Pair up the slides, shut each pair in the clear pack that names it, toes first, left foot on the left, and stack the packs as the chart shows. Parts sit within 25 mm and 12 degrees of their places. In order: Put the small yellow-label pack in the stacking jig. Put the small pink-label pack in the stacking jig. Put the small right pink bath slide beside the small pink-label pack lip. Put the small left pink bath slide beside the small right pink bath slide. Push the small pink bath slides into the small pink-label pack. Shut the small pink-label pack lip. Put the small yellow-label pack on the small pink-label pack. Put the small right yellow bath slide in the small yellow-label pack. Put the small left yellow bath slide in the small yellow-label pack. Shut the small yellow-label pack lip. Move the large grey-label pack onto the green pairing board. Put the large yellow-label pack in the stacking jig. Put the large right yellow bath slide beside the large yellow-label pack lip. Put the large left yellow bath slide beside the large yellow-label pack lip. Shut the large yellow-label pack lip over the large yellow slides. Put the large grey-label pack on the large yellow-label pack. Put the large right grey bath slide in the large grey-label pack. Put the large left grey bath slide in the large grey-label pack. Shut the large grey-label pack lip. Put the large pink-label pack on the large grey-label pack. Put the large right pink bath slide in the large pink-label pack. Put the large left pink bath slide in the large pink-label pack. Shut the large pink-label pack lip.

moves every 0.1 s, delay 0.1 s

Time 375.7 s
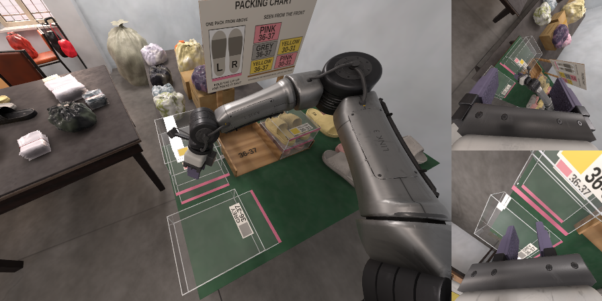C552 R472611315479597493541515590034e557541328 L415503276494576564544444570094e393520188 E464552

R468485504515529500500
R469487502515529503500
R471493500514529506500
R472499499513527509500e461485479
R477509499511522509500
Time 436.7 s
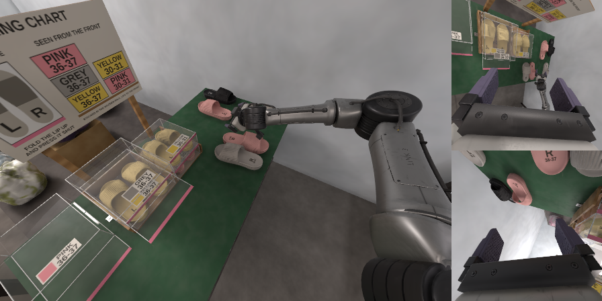C552 R515619383474569568446547431094e601565326 L415503276494576564544444570094e393520188 E464552

R534534470470502484500
R529528464469499486500
R525523460469496489500e506497497
R521521460470494492500
R517522465474494494500
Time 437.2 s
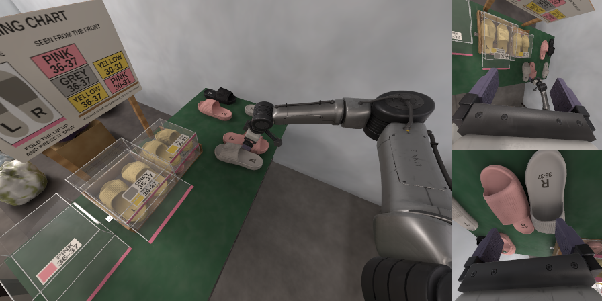C552 R529633366492597524455518413094e604564324 L415503276494576564545444570094e393520188 E464552

R510528477482496496500
R503532489491498498500
R499527496497499499500
R499518499
R500509501
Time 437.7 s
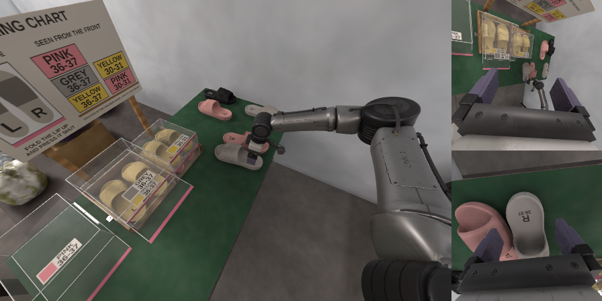C552 R533648357497600501460500408094e603570326 L415503276494576564544444570094e393520188 E464552

hold
hold
hold
R499503500
R499508500
R497516501
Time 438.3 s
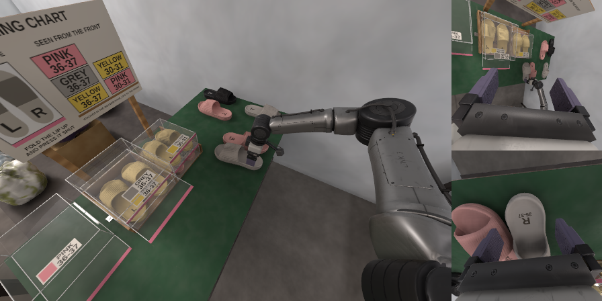C552 R533650357497600501460500408094e602570326 L415503276494576564544444570094e393520188 E464552

R496522501e488506505
R496523501e487506505
R497520501
R497519502
R498517501
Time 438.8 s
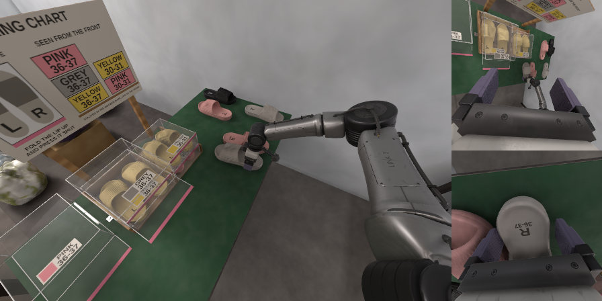C552 R531662358497600501460500408094e596574328 L415504276494576564544444570094e393520188 E464552

R498509501
R500502500
hold
R501500500500501500460
R500500500500500500460
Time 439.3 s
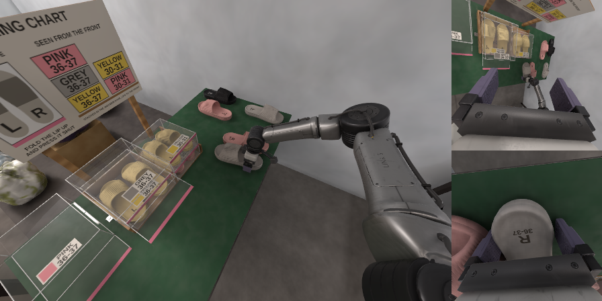C552 R530664358497600501459500409094e595576328 L415504276494576564544444570094e393520188 E464552

R500500500500500500460
hold
R500500500500500500460
R500500500500500500490
R500500500500500500490
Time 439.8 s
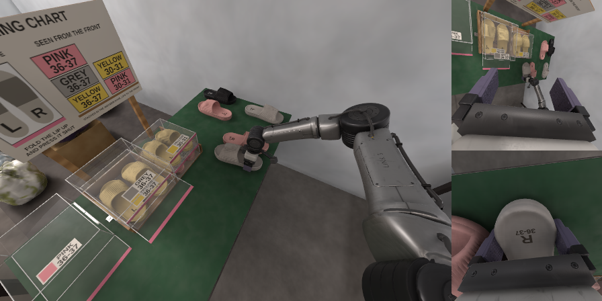C552 R530664358497600501460500409085e595576328 L415504276494576564544444570094e393520188 E464552

R500500500500500500490
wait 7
R500487500
R500474501
R499462501
R498456498e512482495
R493462487500501500500e507483497
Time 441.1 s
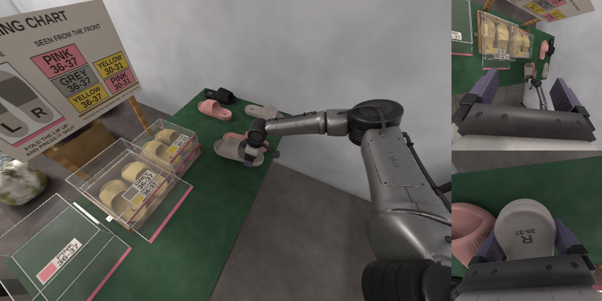C552 R530652358497600501460500409085e598572327 L415504276494576564545444570094e393520188 E464552

R486473474e504487498
R480483461500501500500e496491501
R476488454500502500500
R474490452500502501500
R474491451499502501500
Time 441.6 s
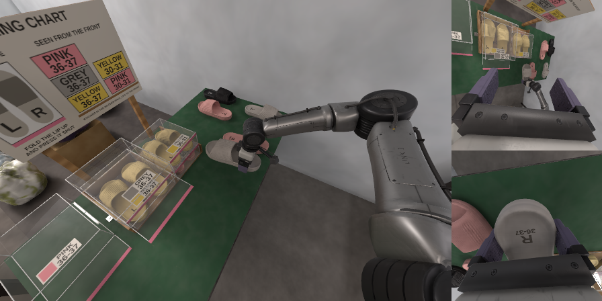C552 R519639337497600502457501410085e597565328 L415503276494576564545444570094e393520188 E464552

R475492451
R474491451500501500500e473492508
R474491451500502500500e467491508
R474491452e463494507
R475492451499502500500e459494506
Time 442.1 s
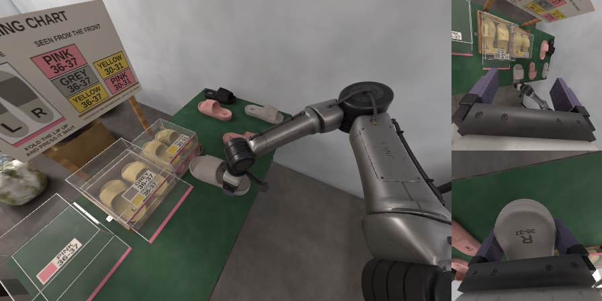C552 R505635311497600502454501411085e581562332 L415503276494576564544444570094e393520188 E464552

R475491451
R476491454500501501500
R479492459500502501500
R485494470
R490496481
